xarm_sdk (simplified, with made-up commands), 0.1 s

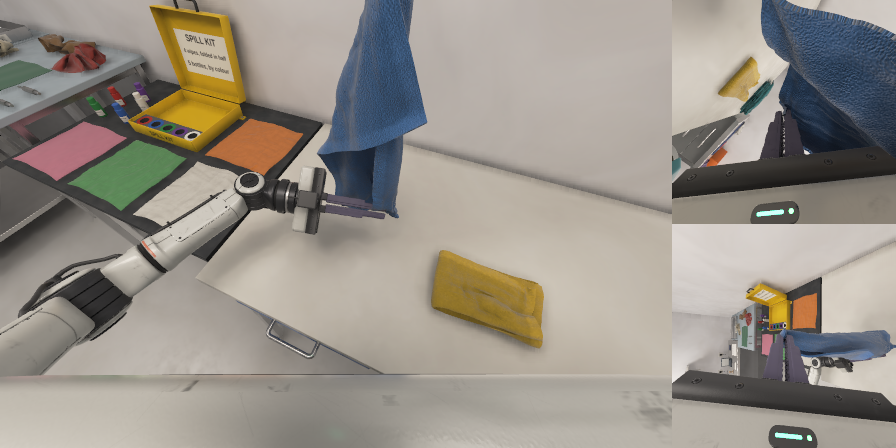R 496 -72 1376, 62 54 -57, -35 -46 -82, 5. L 446 -87 968, -14 -99 -8, 77 -16 62, 3. Base. Head 0 54. Camera 143 0 1350, 58 0 -81, 0 -100 0
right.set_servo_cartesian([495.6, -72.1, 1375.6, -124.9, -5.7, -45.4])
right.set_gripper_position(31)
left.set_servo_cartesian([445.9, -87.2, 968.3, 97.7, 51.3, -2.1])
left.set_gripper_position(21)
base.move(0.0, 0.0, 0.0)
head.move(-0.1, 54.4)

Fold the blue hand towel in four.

right.set_servo_cartesian([497.6, -71.0, 1374.6, -125.2, -5.3, -45.8])
right.set_gripper_position(0)
left.set_servo_cartesian([444.1, -86.2, 968.5, 98.1, 44.8, -3.3])
left.set_gripper_position(0)
base.move(-0.3, 0.0, 0.0)
head.move(0.1, 54.4)
